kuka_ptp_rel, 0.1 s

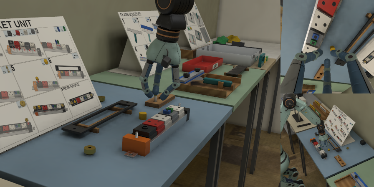R joints 18 14 120 6 28 -19, 405 -136 887, 15 -5 -99, 99 -6 15, 23, tips 0 -22 147, 16 9 147, -16 9 147. Torso joints 220. Base. Camera 28 750 1145, 42 -87 -26, -89 -45 6

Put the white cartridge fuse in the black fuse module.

PTP_REL {A1 2.46, A2 1.01, A3 -0.78, A4 4.72, A5 -3.02, A6 -7.41}
GRIP(8.1)
SET_thumb({thumb_x 0.0, thumb_y 3.0, thumb_z 0.3})
SET_index({index_x 2.2, index_y 1.5, index_z 0.8})
SET_middle({middle_x -2.2, middle_y 1.4, middle_z 0.7})
